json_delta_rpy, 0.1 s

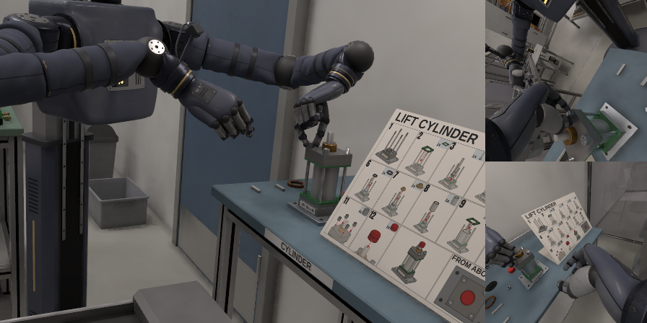R 495 -63 205, 12 70 -71, 99 -17 0, 11, tips 15 28 124, 15 65 125, 6 43 74, -10 40 66, -21 39 59. L 552 140 165, 24 -25 -94, 71 71 -1, 2, tips 15 -34 124, 16 -57 125, 7 -45 63, -10 -42 56, -22 -42 51. Base. Camera 1055 -957 427, -51 82 -26, 84 54 9

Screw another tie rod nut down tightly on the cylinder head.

{"left": {"rotation": {"roll": 0.4, "pitch": -0.1, "yaw": 5.8}, "grip": 0.00, "thumb": {"thumb_x": -0.1, "thumb_y": 1.7, "thumb_z": 1.0}, "index": {"index_x": 0.3, "index_y": -2.0, "index_z": 1.3}}}
